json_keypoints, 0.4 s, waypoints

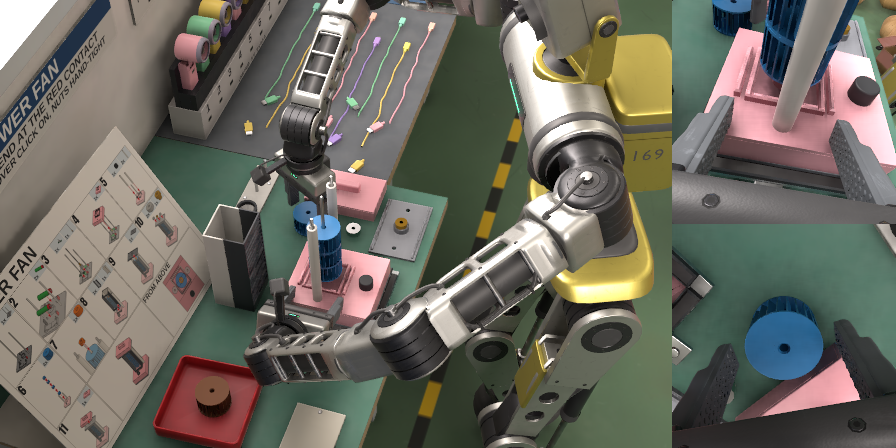R 426 -155 40, 0 0 -100, 61 -79 0, 73. L 426 64 60, -34 -84 -42, -93 38 0, 73. Base. Camera 413 1163 1459, -2 -67 -74, -100 7 -4
{"right": {"points": [425.5, -154.7, 160.1, 397.5, -118.3, 40.0, 454.0, -191.7, 40.3]}, "left": {"points": [467.3, 165.0, 110.2, 383.2, 81.6, 60.2, 468.8, 46.4, 60.3]}, "base": [0.0, 0.0, 0.000]}

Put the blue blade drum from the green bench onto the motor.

{"right": {"points": [425.6, -154.5, 144.3, 397.6, -118.1, 24.1, 454.2, -191.5, 24.4]}, "left": {"points": [466.8, 165.1, 108.8, 382.9, 82.1, 57.9, 468.4, 46.9, 58.1]}}
